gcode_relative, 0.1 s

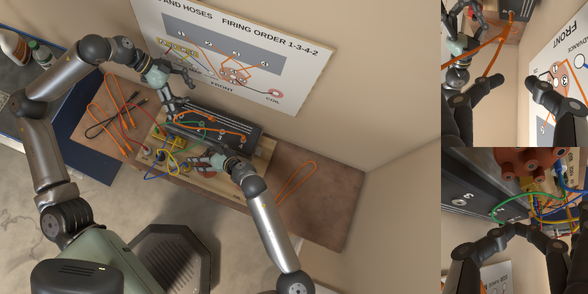R 543 158 200, 1 72 -70, -100 5 4, 0, tips 0 -7 141, 23 82 144, 0 4 145, -23 83 144. L 588 299 405, 38 -66 -64, 88 48 4, 25, tips 0 22 145, 23 -101 131, 0 -21 147, -23 -105 127. Base. Camera 349 -110 1309, 20 22 -96, 73 -68 0

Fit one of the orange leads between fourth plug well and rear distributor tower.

T1 M100 (thumb) 0.0 -10.1 3.4
T1 M100 (index) 0.0 12.5 -8.8
T1 M100 (middle) 0.0 11.5 6.6
T1 M100 (ring) 0.0 11.5 -8.4
T2 G91 G1 X0.0 Y0.0 Z0.0 A0.0 B0.0 C0.0 S25.2
